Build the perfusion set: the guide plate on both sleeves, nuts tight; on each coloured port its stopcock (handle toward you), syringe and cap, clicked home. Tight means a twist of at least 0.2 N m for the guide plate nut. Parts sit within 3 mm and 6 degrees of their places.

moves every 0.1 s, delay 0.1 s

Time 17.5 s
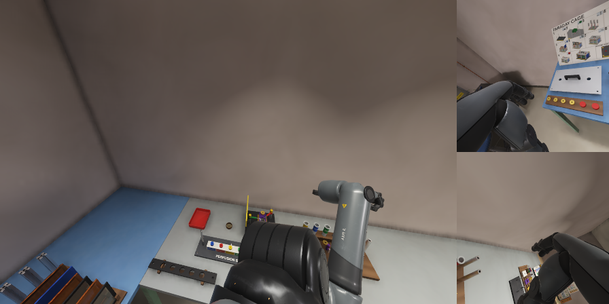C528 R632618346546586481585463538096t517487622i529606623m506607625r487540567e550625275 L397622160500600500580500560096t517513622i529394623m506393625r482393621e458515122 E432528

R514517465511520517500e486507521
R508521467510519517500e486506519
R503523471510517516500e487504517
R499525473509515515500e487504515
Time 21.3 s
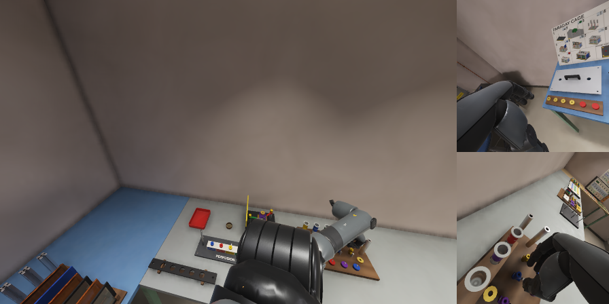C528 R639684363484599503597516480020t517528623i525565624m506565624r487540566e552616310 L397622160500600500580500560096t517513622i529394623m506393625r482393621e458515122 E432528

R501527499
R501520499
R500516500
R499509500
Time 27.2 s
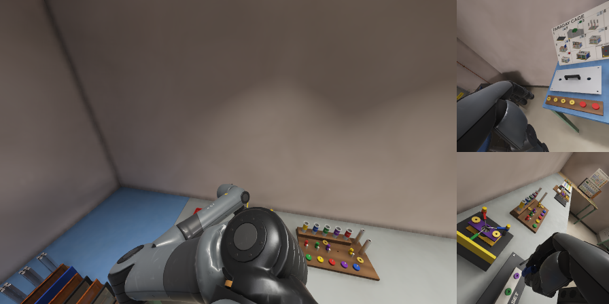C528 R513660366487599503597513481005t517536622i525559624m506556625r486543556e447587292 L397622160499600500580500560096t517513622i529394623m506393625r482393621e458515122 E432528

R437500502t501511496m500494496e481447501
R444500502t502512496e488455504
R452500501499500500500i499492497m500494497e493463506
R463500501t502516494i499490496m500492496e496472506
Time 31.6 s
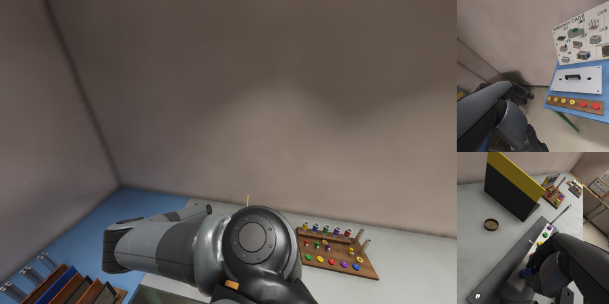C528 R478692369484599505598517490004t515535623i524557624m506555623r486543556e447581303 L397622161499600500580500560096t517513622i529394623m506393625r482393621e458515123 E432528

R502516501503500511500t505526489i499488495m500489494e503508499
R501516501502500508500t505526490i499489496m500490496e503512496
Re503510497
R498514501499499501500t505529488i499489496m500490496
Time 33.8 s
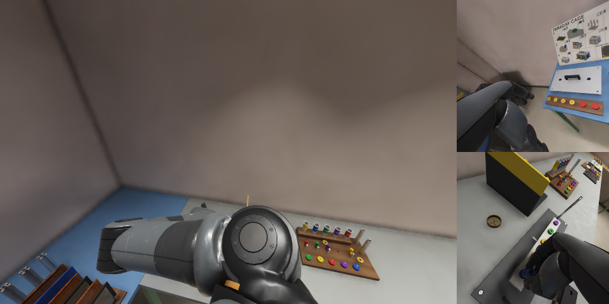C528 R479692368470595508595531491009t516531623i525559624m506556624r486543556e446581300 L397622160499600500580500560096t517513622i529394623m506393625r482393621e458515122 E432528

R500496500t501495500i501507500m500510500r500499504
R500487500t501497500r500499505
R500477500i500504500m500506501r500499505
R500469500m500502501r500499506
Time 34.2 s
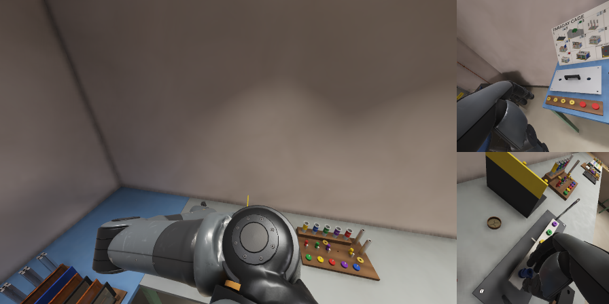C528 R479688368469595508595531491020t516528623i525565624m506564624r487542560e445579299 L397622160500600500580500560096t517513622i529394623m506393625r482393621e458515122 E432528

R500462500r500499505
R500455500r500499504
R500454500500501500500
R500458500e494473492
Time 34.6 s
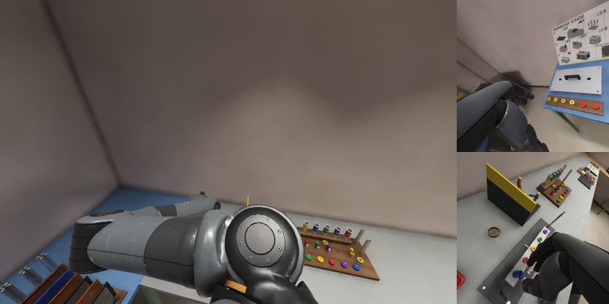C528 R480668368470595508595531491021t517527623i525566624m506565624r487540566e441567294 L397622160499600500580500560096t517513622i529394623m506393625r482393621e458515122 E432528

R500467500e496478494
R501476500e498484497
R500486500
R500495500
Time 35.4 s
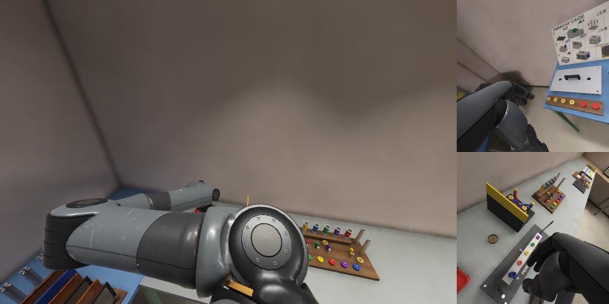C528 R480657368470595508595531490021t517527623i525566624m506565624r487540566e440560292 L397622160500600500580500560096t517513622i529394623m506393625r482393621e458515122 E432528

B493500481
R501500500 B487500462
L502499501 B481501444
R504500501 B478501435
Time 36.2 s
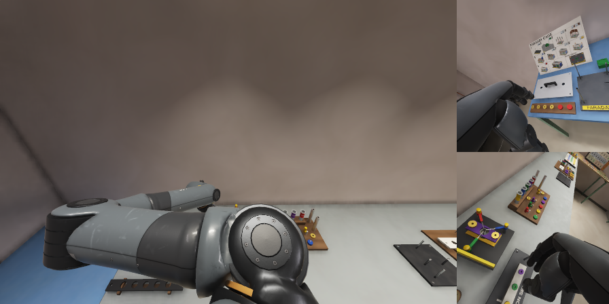C528 R479657368469595508594531490021t517528623i525566624m506565624r487540566e439560292 L397621161499600500580501560096t517513622i529394623m506393625r482393621e456515121 E432528

R495500499 B508500488
B518500475
R498501502 B527500457
B534499445
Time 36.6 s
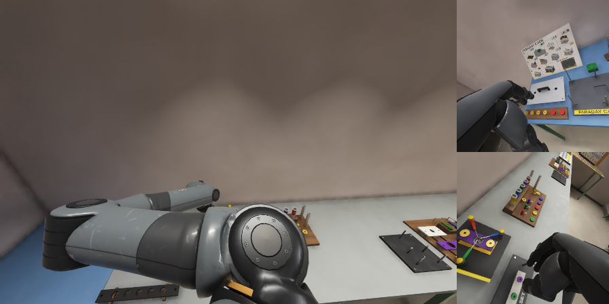C528 R479656369470595509595531491021t517528623i525566624m506565624r487540566e439560293 L397622161499600500580500560096t517513622i529394623m506393625r482393621e457515123 E432528

B539498436
R500502502 B541498432
B540498435
B536499441
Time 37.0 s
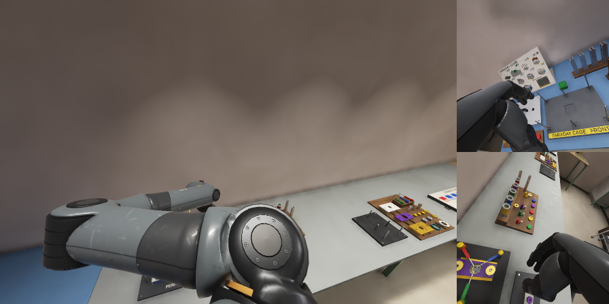C528 R480657368470595508595531490021t517528623i525566624m506565624r487540566e441560292 L398622161500600500580500560096t517513622i529394623m506393625r482393621e458515122 E432528

B530499451
B522500463
B512500479
R501498498
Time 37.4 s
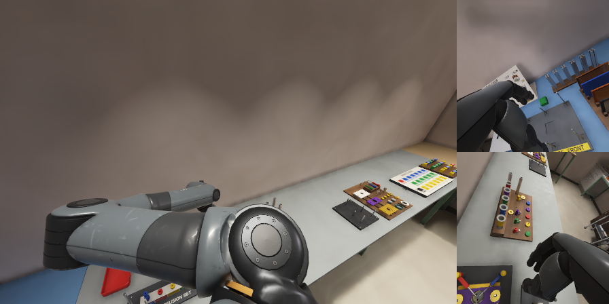C528 R480657368470595508595531490021t517528623i525566624m506565624r487540566e441560291 L398622160500600500580500560096t517513622i529394623m506393625r482393621e459515121 E432528

L504499496
hold
hold
hold
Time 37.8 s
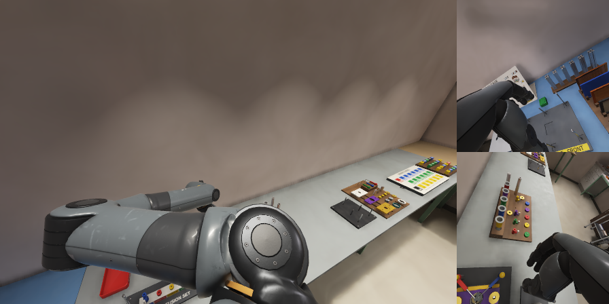C528 R479656368469595508595531491021t517528623i525566624m506565624r487540566e439560293 L397622161499600500580500560096t517513622i529394623m506393625r482393621e457515123 E432528

hold
hold
hold
hold
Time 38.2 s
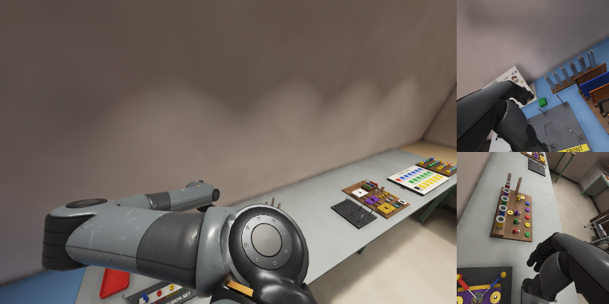C528 R480657368470595508595531490021t517528623i525566624m506565624r487540566e440559292 L398622160500600500580500560096t517513622i529394623m506393625r482393621e458515122 E432528

hold
E501509
E503532
E506563
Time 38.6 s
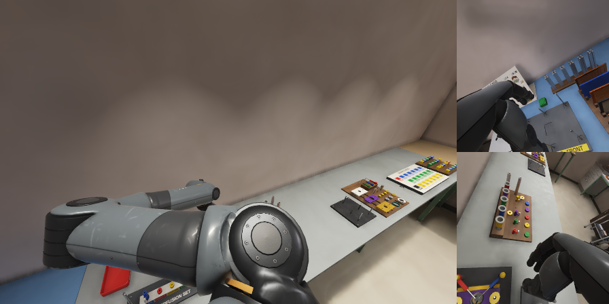C530 R480656368470595508595531490021t517528623i525566624m506565624r487540566e440559292 L397621161500600500580500560096t517513622i529394623m506393625r482393621e458514122 E433530

E508586
E508589
E506569
hold
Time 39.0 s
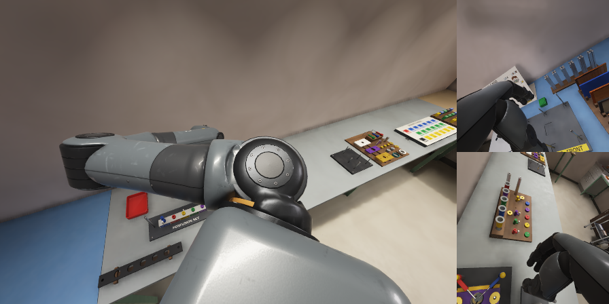C550 R485648373470595509594531487021t517528623i525566624m506565624r487540566e442551298 L395613168499600500582500557096t517513622i529394623m506393625r482393621e454506128 E434550

hold
hold
hold
hold
hold
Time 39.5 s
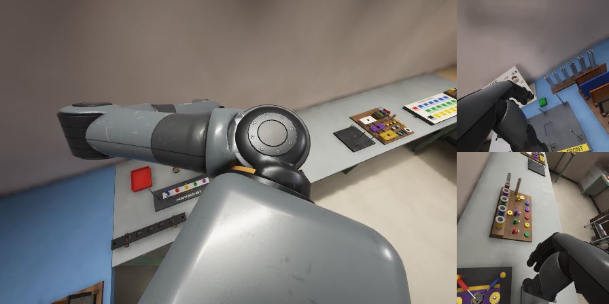C554 R485647373470595509594531487021t517528623i525566624m506565624r487540566e443550299 L395612170499600500582500557096t517513622i529394623m506393625r482393621e454505129 E435554

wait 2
R502500501500500499500
R505501502499499498500
R508502503498498497500
R511503504498498496500
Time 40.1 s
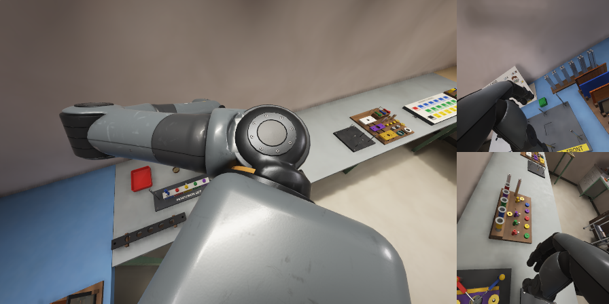C554 R487647374472596508595528487021t517528623i525566624m506565624r487540566e443551300 L395612170499600500582500557096t517513622i529394623m506393625r482393621e454505129 E435554

R514504505498497494500e503515505
R519504506497496492500e503517504
R523503508496496491500e505519508
R527503509495496489500e506521509
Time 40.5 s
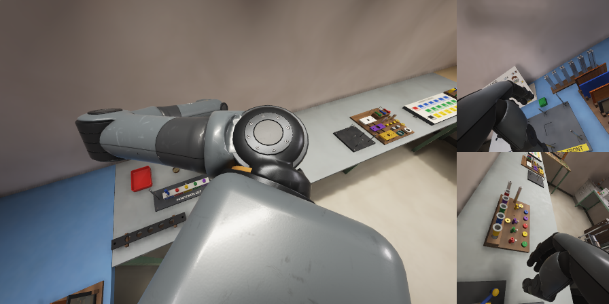C554 R494649376481598503598519491021t517528623i525566624m506565624r487540566e444556302 L395612170499600500582500557096t517513622i529394623m506393625r482393621e454505129 E435554

R530503509494495487500e508524510
R534501510493495486500e510526511
R539498510493494484500e512528511
R543496510492494481500e514530510
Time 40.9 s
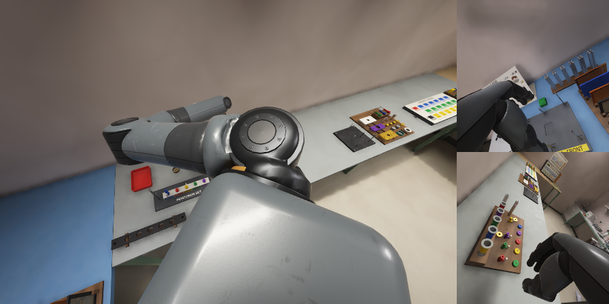C554 R511649381504600492600496499021t517528623i525566624m506565624r487540566e449569307 L395612170499600500582500557096t517513622i529394623m506393625r482393621e454505128 E435554

R546493511491494479500e517532510
R549489511490494477500e520534510
R550484511489493475500e522534509
R551479512488493473500e526535507
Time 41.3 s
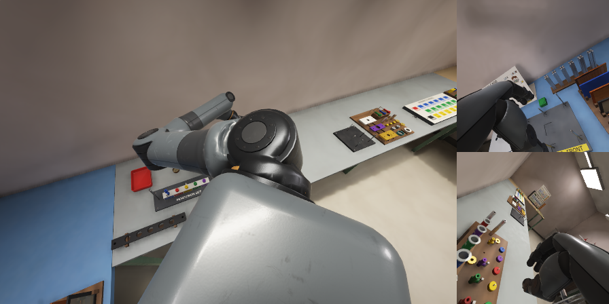C554 R533644385538590479592464511021t517528623i525566624m506565624r487540566e457583312 L395612170500600500582500557096t517513622i529394623m506393625r482393621e454505129 E435554

R550474513488494470500e530536506
R548469513488494467500e533536505
R543464513487494465500e536535503
R537460514486494463500e540534501
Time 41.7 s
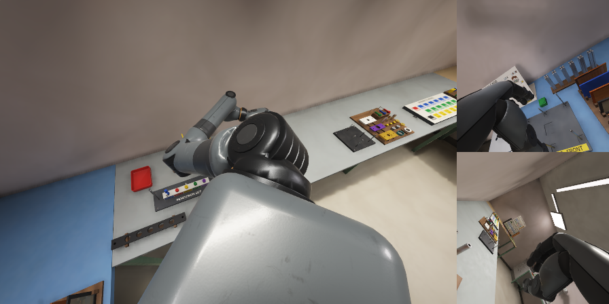C554 R555630391576557470564429529021t517528623i525566624m506565624r487540566e471598314 L395612170500600500582500557096t517513622i529394623m506393625r482393621e454505129 E435554

R530458516486494460500e544533499
R522458517486493458500e547531497
R511460517486493456500e550528495
R500465517486492454500e553524492
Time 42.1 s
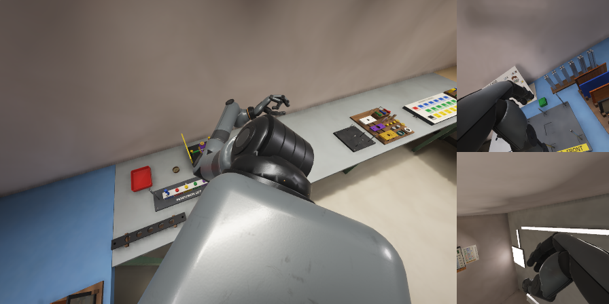C554 R566609398596496473510414550021t517528623i525566624m506565624r487540566e491611314 L395612170500600500582500557096t517513622i529394623m506393625r482393621e454505129 E435554

R490474517485490453500e555521490
R480485516485488451500e557517488
R471497513485485449500
R464509510486478448500
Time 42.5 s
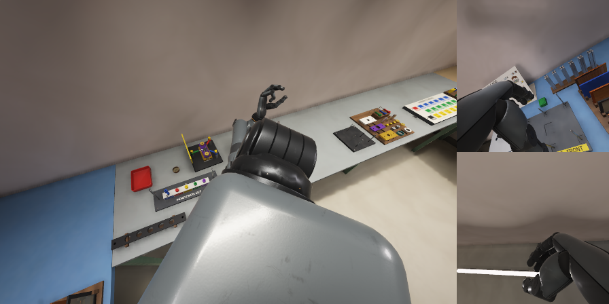C554 R557599406570429496446443562021t517528623i525566624m506565624r487540566e514618309 L395612170500600500582500557096t517513622i529394623m506393625r482393621e454505128 E435554

R458517505486467449500e561502485
R458515498486457457500e556497486
R462507492484453470500e546494488
R467497489482455480500e537493491
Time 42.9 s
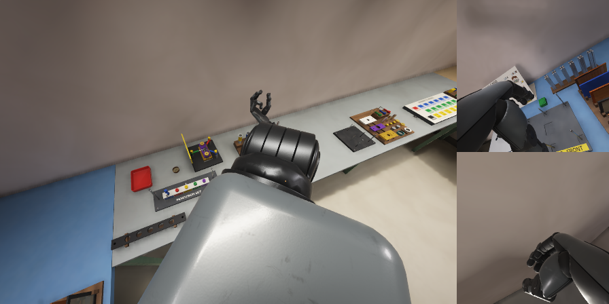C554 R537604408506407536402501520021t517528623i525566624m506565624r487540566e537618303 L395612170499600500582500557096t517513622i529394623m506393625r482393621e453505128 E435554

R470490487481459485500e531492493
R471486484480462487500e529491495
R470486481478464484500e528489496
R466490478477465477500e531485500
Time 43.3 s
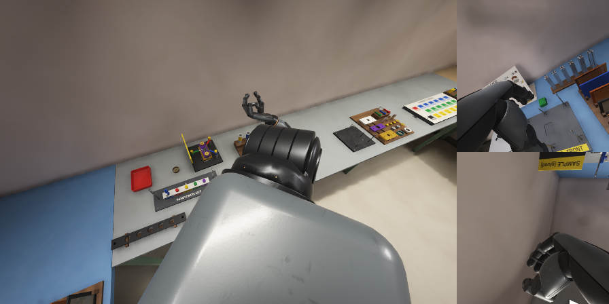C554 R522601401460425553410520460021t517528623i525566624m506565624r487540566e550614300 L395612170500600500582500557096t517513622i529394623m506393625r482393621e454505128 E435554

R460499476479468464500e538477505
R461514477488475453500e542470511
R471529483500482448500e539465516
R485539490511484449500
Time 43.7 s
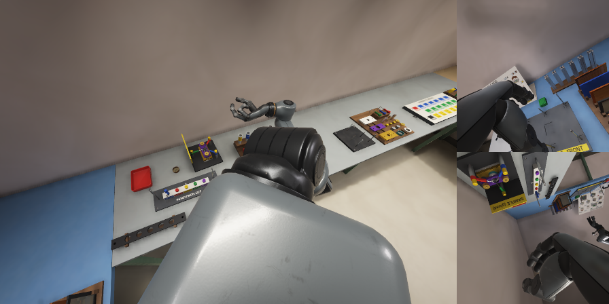C554 R506609392411478540455553428021t517528623i525566624m506565624r487540566e566603303 L395612170499600500582500557096t517513622i529394623m506393625r482393621e453505129 E435554

R499543496518483453500
R510543500521482457500
R519540502522480459500
R527536503521477461500
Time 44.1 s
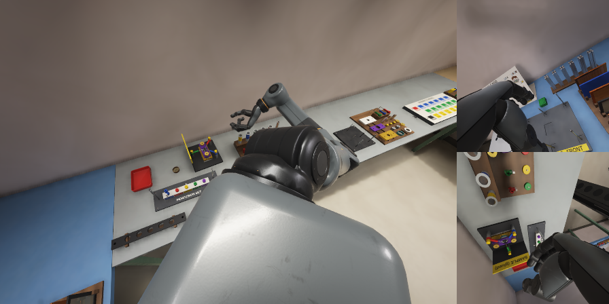C554 R509629391407533517519582447021t517528623i525566624m506565624r487540566e576587312 L395612170499600500582500557096t517513622i529394623m506393625r482393621e453505128 E435554

R532531505518476464500
R534525506516477467500
R535520508514477470500
R535515509511477472500
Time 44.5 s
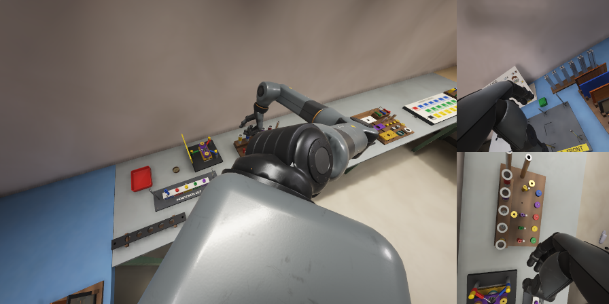C554 R524642393431572501571568483021t517528623i525566624m506565624r487540566e580573319 L395612170499600500582500557096t517513622i529394623m506393625r482393621e453505128 E435554

R533510509509478474500e500477513
R530506509508480477500e500481509
R527504509506482480500
R523502509505484482500
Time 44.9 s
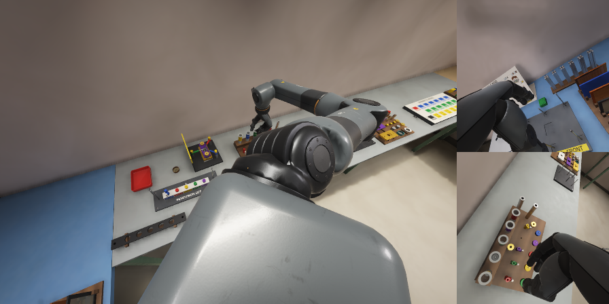C554 R538646397461592494591539515021t517528623i525566624m506565624r487540566e580563324 L395612170499600500582500557096t517513622i529394623m506393625r482393621e454505129 E435554

R520500508504486484500
R516499507503489487500
R512499505502491490500
R509498504501493493500
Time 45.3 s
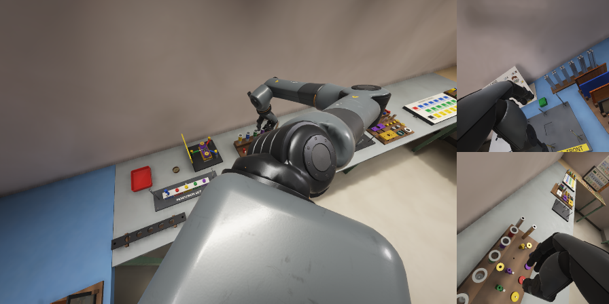C554 R546647400481598494592520533021t517528623i525566624m506565624r487540566e578558327 L395612170499600500582500557096t517513622i529394623m506393625r482393621e454505128 E435554

R505499502501496496500
R502500501
hold
hold
hold
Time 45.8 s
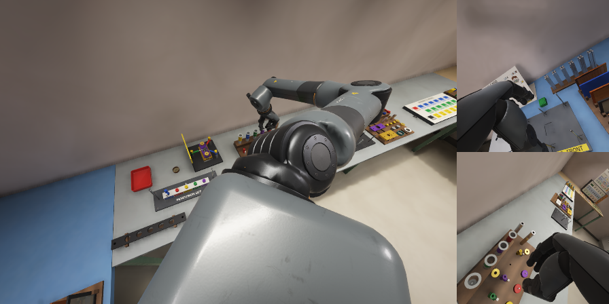C554 R547646401485599494592516537021t517528623i525566624m506565624r487540566e578557327 L395612170499600500582500557096t517513622i529394623m506393625r482393621e454505129 E435554

hold
hold
R499499500
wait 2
R500511501
R500523502500499500500
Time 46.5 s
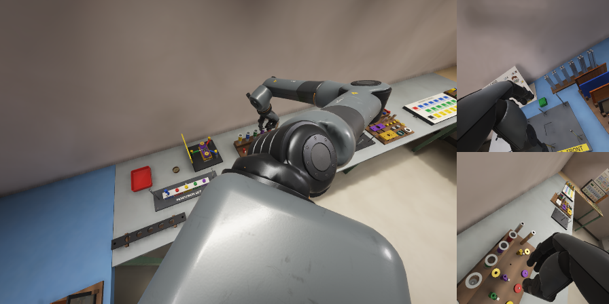C554 R547646401485599494592516537021t517528623i525566624m506565624r487540566e578557328 L395612170499600500582500557096t517513622i529394623m506393625r482393621e454505129 E435554

R499532504e492521504
R500535505500499500500
R500530504
R500521503
